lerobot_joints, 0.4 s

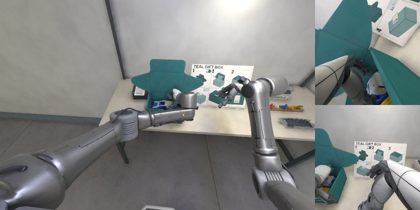R joints 26 24 2 113 35 -95 47, 659 -283 1065, 3 50 -86, 96 -25 -11, 85, tips 11 2 134, 25 102 136, 7 104 136, -11 104 131. L joints 60 1 -72 54 3 -84 67, 757 -25 929, 17 48 -86, -98 -1 -20, 67, tips 12 -9 134, 25 -91 136, 7 -93 135, -11 -46 62. Torso joints 838. Base. Head 5 46. Camera 137 5 1537, 69 6 -72, 9 -100 0
{"right_j1.pos": 26.5, "right_j2.pos": 23.7, "right_j3.pos": 2.0, "right_j4.pos": 113.0, "right_j5.pos": 34.6, "right_j6.pos": -95.4, "right_j7.pos": 46.7, "right_grip.pos": 82, "right_thumb_x.pos": 10.6, "right_thumb_y.pos": 2.0, "right_thumb_z.pos": 134.1, "right_index_x.pos": 25.0, "right_index_y.pos": 102.5, "right_index_z.pos": 136.2, "right_middle_x.pos": 6.5, "right_middle_y.pos": 104.1, "right_middle_z.pos": 135.6, "right_ring_x.pos": -11.1, "right_ring_y.pos": 103.7, "right_ring_z.pos": 131.0, "left_j1.pos": 60.2, "left_j2.pos": 1.2, "left_j3.pos": -72.3, "left_j4.pos": 53.6, "left_j5.pos": 3.4, "left_j6.pos": -83.9, "left_j7.pos": 67.4, "left_grip.pos": 64, "left_thumb_x.pos": 11.8, "left_thumb_y.pos": -9.2, "left_thumb_z.pos": 134.0, "left_index_x.pos": 25.2, "left_index_y.pos": -91.4, "left_index_z.pos": 135.7, "left_middle_x.pos": 6.7, "left_middle_y.pos": -92.8, "left_middle_z.pos": 135.3, "left_ring_x.pos": -11.1, "left_ring_y.pos": -45.8, "left_ring_z.pos": 61.8, "t1.pos": 837.9, "forward.pos": 0.0, "left.pos": 0.0, "turn_left.pos": 0.0, "pan.pos": 5.0, "tilt.pos": 45.9}

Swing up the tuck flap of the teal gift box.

{"right_j1.pos": 26.4, "right_j2.pos": 23.6, "right_j3.pos": 2.0, "right_j4.pos": 113.0, "right_j5.pos": 34.5, "right_j6.pos": -95.4, "right_j7.pos": 46.7, "right_grip.pos": 52, "right_thumb_x.pos": 13.7, "right_thumb_y.pos": 18.5, "right_thumb_z.pos": 134.0, "right_index_x.pos": 25.0, "right_index_y.pos": 86.9, "right_index_z.pos": 135.5, "right_middle_x.pos": 6.5, "right_middle_y.pos": 86.2, "right_middle_z.pos": 135.6, "right_ring_x.pos": -11.1, "right_ring_y.pos": 86.5, "right_ring_z.pos": 131.0, "left_j1.pos": 63.5, "left_j2.pos": 6.3, "left_j3.pos": -67.5, "left_j4.pos": 69.8, "left_j5.pos": 4.3, "left_j6.pos": -96.4, "left_j7.pos": 63.2, "left_grip.pos": 63, "left_thumb_x.pos": 11.8, "left_thumb_y.pos": -10.2, "left_thumb_z.pos": 134.0, "left_index_x.pos": 25.2, "left_index_y.pos": -91.9, "left_index_z.pos": 135.7, "left_middle_x.pos": 6.7, "left_middle_y.pos": -91.8, "left_middle_z.pos": 135.3, "left_ring_x.pos": -11.1, "left_ring_y.pos": -44.0, "left_ring_z.pos": 70.2, "t1.pos": 838.0, "forward.pos": 0.0, "left.pos": 0.0, "turn_left.pos": 0.0, "pan.pos": 5.0, "tilt.pos": 45.9}
